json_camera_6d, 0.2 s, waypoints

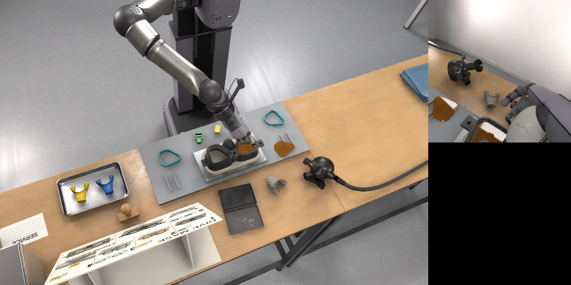R 110 -24 1204, 42 27 87, 40 80 -44, 38, tips 13 5 96, 12 75 97, 5 36 62, -8 34 55. Base. Camera 1163, 5 -49 -87
{"arm": {"position": [0.110, -0.024, 1.204], "rotation": [0.813, -0.535, -0.228, 0.402, 0.800, -0.444], "gripper": 0.038, "thumb": [0.013, 0.005, 0.096], "index": [0.012, 0.075, 0.097], "middle": [0.005, 0.036, 0.062], "ring": [-0.008, 0.034, 0.055]}, "base": [0.000, 0.000, 0.000]}

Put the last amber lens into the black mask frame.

{"arm": {"position": [0.111, -0.035, 1.182], "rotation": [0.812, -0.535, -0.231, 0.403, 0.802, -0.440], "gripper": 0.038, "thumb": [0.013, 0.004, 0.096], "index": [0.013, 0.075, 0.096], "middle": [0.005, 0.037, 0.062], "ring": [-0.008, 0.034, 0.055]}, "base": [0.000, 0.000, 0.000]}
